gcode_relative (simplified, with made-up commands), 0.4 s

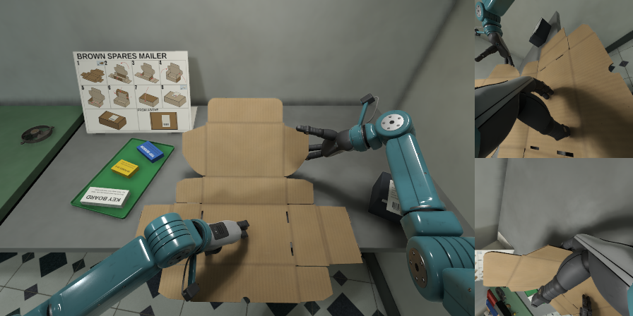R 626 -168 969, 20 98 -1, 27 -7 -96, 96, tips 15 -7 124, 21 105 124, 5 103 126. L 402 34 817, 21 10 -97, -48 87 -2, 79, tips 13 -10 126, 21 -104 123, 3 -104 124. Base. Head 0 45. Camera 144 -1 1378, 71 0 -70, 0 -100 0

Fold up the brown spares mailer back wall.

T1 G91 G1 X-53.7 Y-0.9 Z37.6 A0.6 B11.4 C9.0 S92.9
T2 G91 G1 X-0.1 Y-0.3 Z0.0 A0.0 B-0.1 C-0.2 S93.8
T2 M100 (thumb) -0.1 23.1 -2.4
T2 M100 (index) 0.0 -13.3 -2.3
T2 M100 (middle) -0.1 -8.1 -0.9
